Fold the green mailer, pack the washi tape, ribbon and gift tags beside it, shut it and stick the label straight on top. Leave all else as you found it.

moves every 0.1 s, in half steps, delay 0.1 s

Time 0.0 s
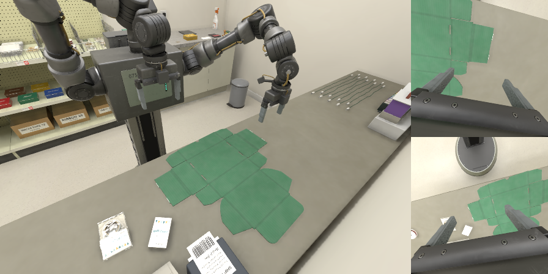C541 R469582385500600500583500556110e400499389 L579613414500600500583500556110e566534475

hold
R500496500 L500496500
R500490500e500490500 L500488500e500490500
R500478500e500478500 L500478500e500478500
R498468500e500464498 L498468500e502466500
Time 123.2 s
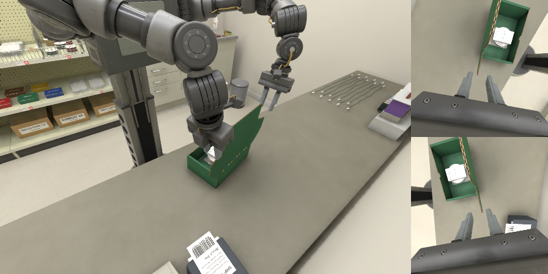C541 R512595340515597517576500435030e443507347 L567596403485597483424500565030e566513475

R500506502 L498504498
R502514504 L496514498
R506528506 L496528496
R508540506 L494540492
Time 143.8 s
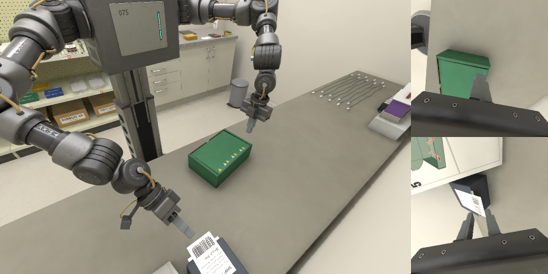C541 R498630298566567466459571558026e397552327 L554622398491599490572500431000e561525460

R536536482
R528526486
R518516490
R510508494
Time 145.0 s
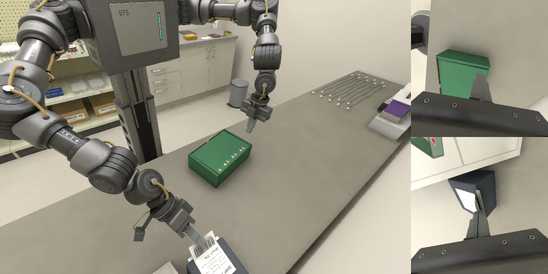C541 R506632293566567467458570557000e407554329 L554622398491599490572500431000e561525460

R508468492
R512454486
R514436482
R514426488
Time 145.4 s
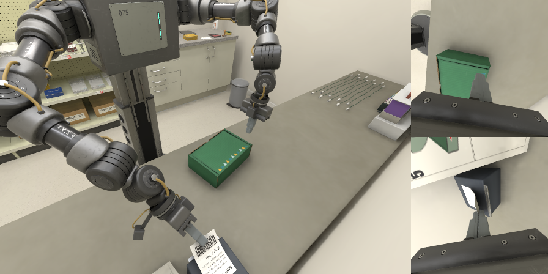C541 R508626292567567467458570557000e407551329 L554622398491599490572500431000e561525460

R510424522500498500500e490450492
R509430562500496500500e482450490
R513454600500494500500e490468494
R518484626500492500500e504490500
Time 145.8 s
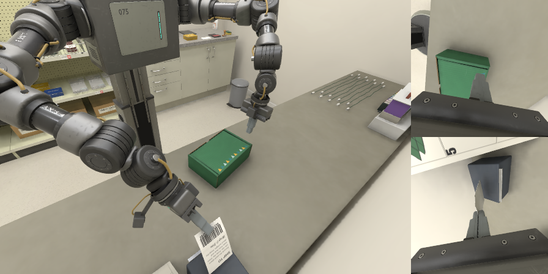C541 R510610298567566468457571556000e405540327 L554622398491599490572500431000e561525460

R522496634500492500500e512498502
R522502634500492500500e526504506
R522500636500490500500e538502510
R520500636500490500500e546506513
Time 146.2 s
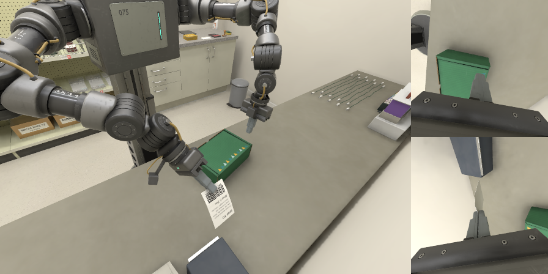C541 R514609322569566471455571554000e408540327 L554622398491599490572500431000e561525460

R522498636500492500500e558506517
R522498638500492500500e568508523
R522500634500492500500e576506529
R520500636500492500500e586502537
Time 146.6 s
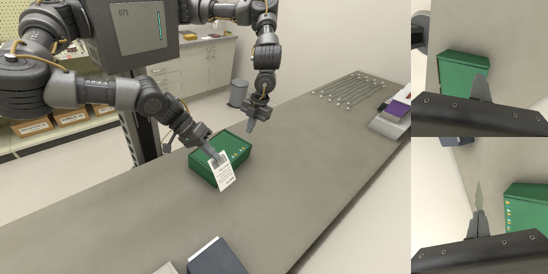C541 R518608350571566475452571551000e419541331 L554622398491599490572500431000e561525460

R520500628500492500500
R517502618500492500500
R515514582
R510522540
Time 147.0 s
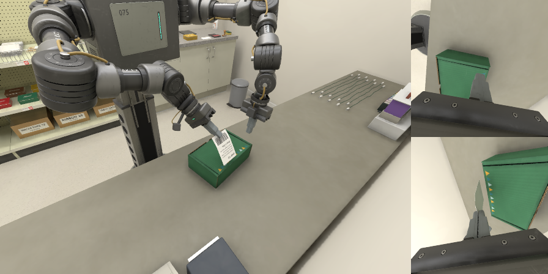C541 R521609377572566479449571548000e436543340 L554622398491599490572500431000e561525460

R504518510
hold
hold
hold
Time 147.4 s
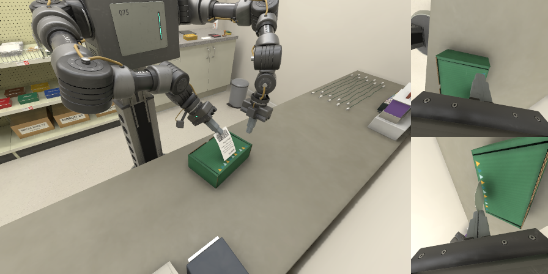C541 R523612382572566479449571548000e440546343 L554622398491599490572500431000e561525460

hold
hold
R498512498
R494524498
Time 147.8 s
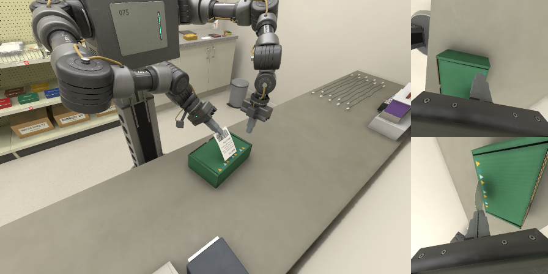C541 R523612382572566479449571548000e440546343 L554622398491599490572500431000e561525460

R488528504e494516498
R484528512
R480532520
R478538522 L498500500
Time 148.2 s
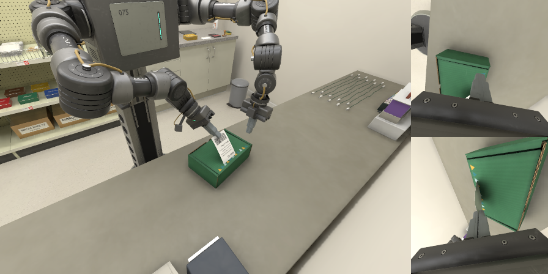C541 R521617383572566479449571548000e439549343 L554622398491599490572500431000e561525460

R480540518 L490504492502500498500
R484542514 L478508480504500498500
R488538508 L460514458506500496500
R492530504 L443522443508498494500
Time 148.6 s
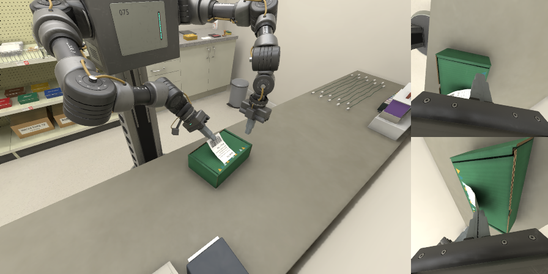C541 R517625387572566479448571548000e438556343 L552623396491599491572500431000e559526457

R496522502 L429526433508498492500e425518411
R498516500 L425528427508498490500
R498508500 L429530431508498490500
L439534443508498492500
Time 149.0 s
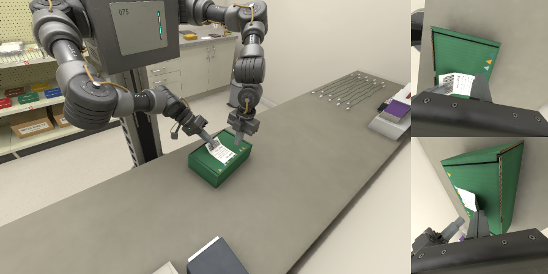C541 R516631388572566479449571548000e437559344 L537629381497600498573500432000e540532435

L462532462
R502498502500500500512 L486530484
L500524498
L502516502
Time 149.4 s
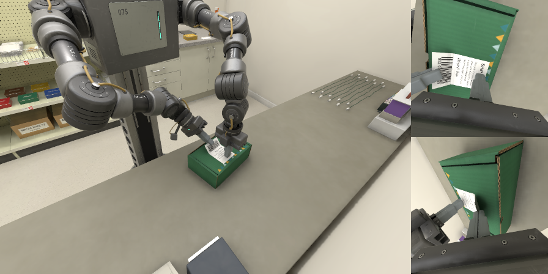C541 R516631387572566479449571548000e437559344 L530634374500600501574501432000e531537429

R496496502
R490492502500498502500
R474486496500496508500e492490490 L500508502
R456480491498494516509e494480488 L500508502502500500510
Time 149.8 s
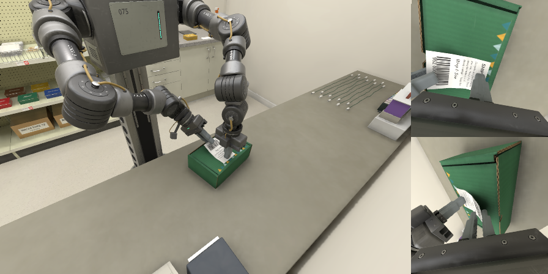C541 R515630388572566480448571548012e437558344 L530635374500600500573500432000e531538429

R434474475496492528500e496456482 L500502502502500500508
R419470455494490536509e494428476 L496494506500500500517
R417466433500494536500 L482488518
R421464421510500532509 L468484530500500500521
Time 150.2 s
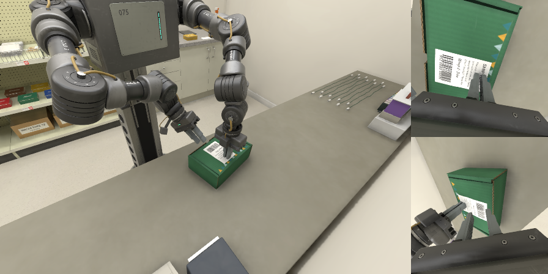C541 R503625383561577482434562542030e435550340 L530635374500600501573500432006e531537429

R427462415514504530500 L453488545e530476518
R429460415514504528508 L447496549
R435462421514502526500 L462508534
R443466429514502524503 L484518518
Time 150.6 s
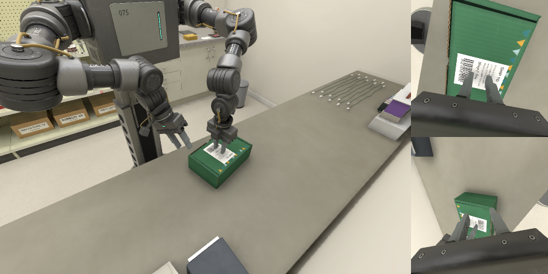C541 R487617366543589488423543547047e419536330 L521633382501600500573500432027e537533433

R459474444510502518500 L496522506
R476486466506502510500 L500514502
R488494484e490484498 L500508500
R496498494e498488500 L500506500
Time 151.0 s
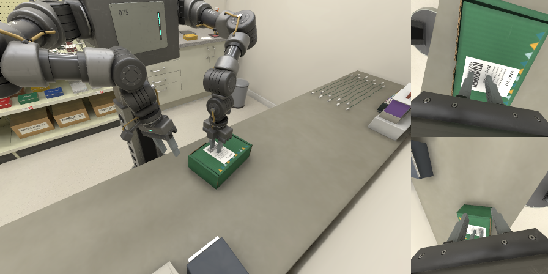C541 R478612355532595495419530551050e407530327 L519636384501600500573500432027e538535434

R500500498500500502500e500498500 L500492500
Re500504500 L502474504502500502504
L516452524
R500500502 L533442550500500500508
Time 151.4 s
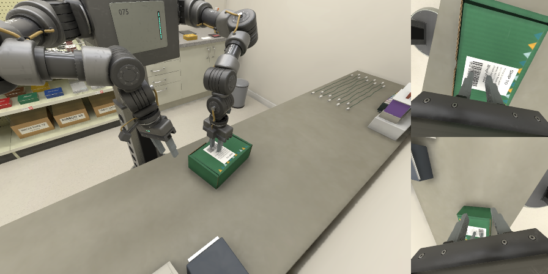C541 R478611354530595496419528551050e407529327 L519634385500600501574500432027e538533434

L549446575
L561458593500500500505
L567468599
L567468599500500500504e567466595
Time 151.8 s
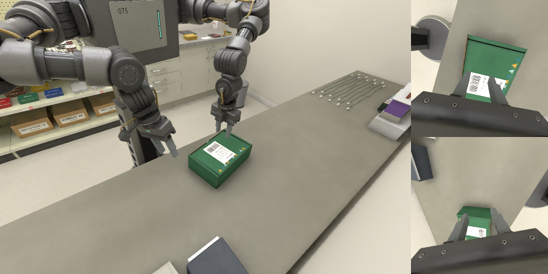C541 R477611354530595495419528551050e407529327 L528623399501600500573500432040e551525447

L565468601e559464599
L563466601502500500505
L563468597
L559472591
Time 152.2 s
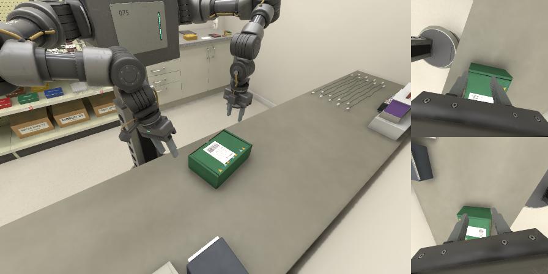C541 R478611354530595495419528551050e407529327 L542616419501600500573499432049e564518468

L545480567
L528486542
L512492520
L502498506
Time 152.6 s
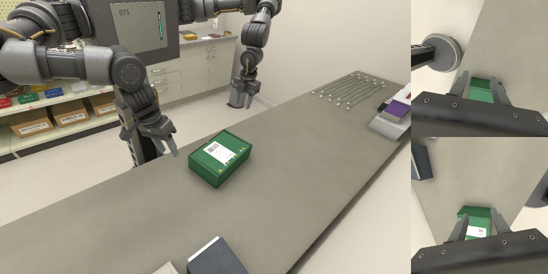C541 R478611355530595495419528551050e407529327 L552612434501600500574500432049e570515484

hold
hold
hold
hold
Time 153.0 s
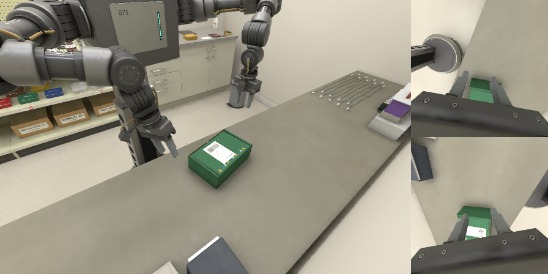C541 R478611354530595495419528551050e407529327 L552612435501600501573500432049e570515485

hold
hold
hold
hold
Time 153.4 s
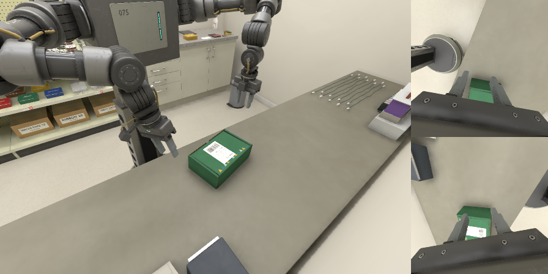C541 R478611354530595495419528551050e407529327 L552612435501600501574500432049e570515485

hold
hold
hold
hold
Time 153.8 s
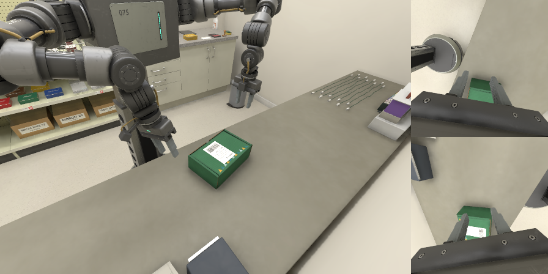C541 R478611354530595495419528551050e407529327 L552612435501600501574500432049e570515485

hold
hold
hold
hold
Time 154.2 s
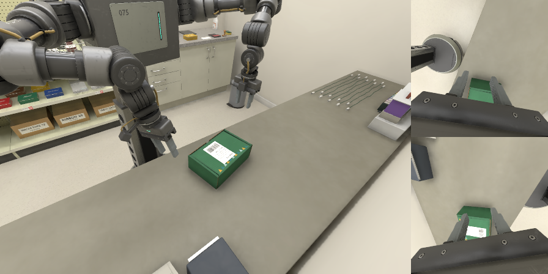C541 R478611354530595495419528551050e407529327 L552612435501600501574500432049e570515485

done
